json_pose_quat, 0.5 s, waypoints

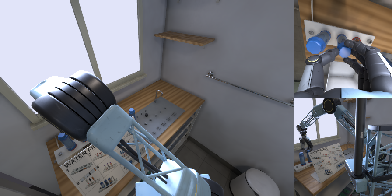R 517 625 1015, 7 -6 -100, 75 -66 9, 33, tips 0 -23 175, 30 12 174, 0 33 179, -30 13 174. Base. Camera 24 196 1637, 76 -8 -64, -10 -99 0
{"arm": {"position": [0.517, 0.625, 1.015], "rotation": [0.041, 0.910, 0.413, 0.020], "gripper": 0.033, "thumb": [0.000, -0.023, 0.175], "index": [0.030, 0.012, 0.174], "middle": [0.000, 0.033, 0.179], "ring": [-0.030, 0.013, 0.174]}, "base": [0.000, 0.000, 0.000]}

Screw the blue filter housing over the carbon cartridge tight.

{"arm": {"position": [0.519, 0.625, 1.015], "rotation": [0.044, 0.962, 0.269, 0.015], "gripper": 0.017, "thumb": [0.000, -0.005, 0.168], "middle": [0.000, 0.006, 0.171], "ring": [-0.030, 0.011, 0.174]}}
